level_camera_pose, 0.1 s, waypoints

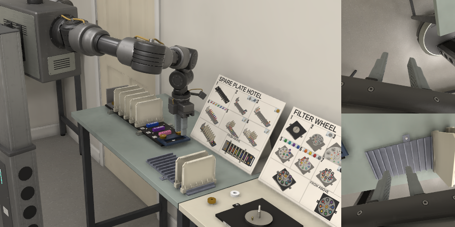R 38 784 1806, 0 100 1, 52 1 -86, 30. L -529 749 2572, 0 100 0, -3 0 -100, 40. Base. Camera 947, 0 37 93, 100 0 0
R510696701500600501552501414030 L368687893500600500497500400040 B500500500

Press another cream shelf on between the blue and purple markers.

R520700671500600500552500414030
